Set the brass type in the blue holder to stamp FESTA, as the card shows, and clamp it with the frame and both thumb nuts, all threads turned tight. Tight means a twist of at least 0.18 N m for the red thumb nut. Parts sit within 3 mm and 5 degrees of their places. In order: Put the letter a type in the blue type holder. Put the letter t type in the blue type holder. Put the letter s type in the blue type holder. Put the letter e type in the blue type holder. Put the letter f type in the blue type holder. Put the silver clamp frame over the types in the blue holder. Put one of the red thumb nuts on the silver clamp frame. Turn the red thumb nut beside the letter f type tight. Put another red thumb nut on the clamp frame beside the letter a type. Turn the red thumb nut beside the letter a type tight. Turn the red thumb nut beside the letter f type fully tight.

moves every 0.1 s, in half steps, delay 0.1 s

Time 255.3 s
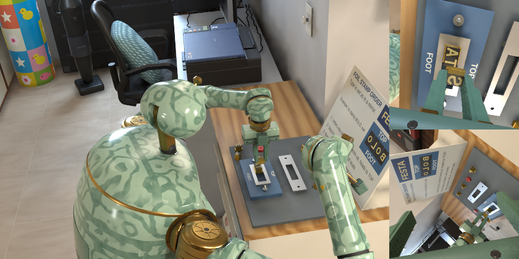C533 R568695501530567569445571455110e555710413 L528754587500600500600500510020e470713630

L497526497500498500500
hold
L499498499
hold
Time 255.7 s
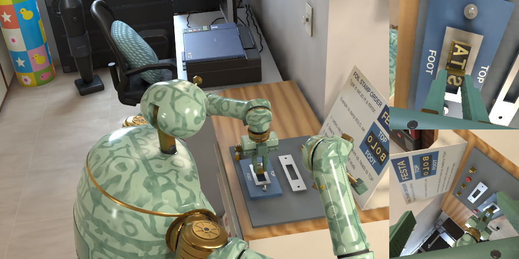C533 R568695501530567569445571455110e555710413 L528760585500600500599500512020e469717629

hold
L499502501501502499500
L497506503
L499510501501502499500
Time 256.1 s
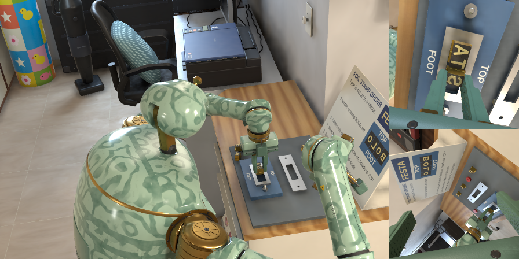C533 R568695501530567569445571455110e555710413 L528760585501600500599499511020e469717629

L499510501
L500508500
L499506501
L500504503
